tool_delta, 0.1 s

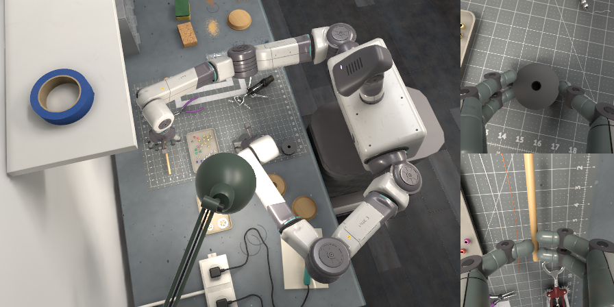R -242 1170 455, -10 99 -4, -97 -11 -22, 2, tips 0 -12 129, 12 7 131, -12 7 131. L 69 1189 483, -20 86 48, 92 0 38, 48, tips 0 33 145, 12 -33 147, -12 -33 146. Camera 1222, 1 94 34, 100 -1 0

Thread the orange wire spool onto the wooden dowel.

R496477468496511505498t500507496i500494497m500494497 L511499479499504496486t500488497i500513498m500506499
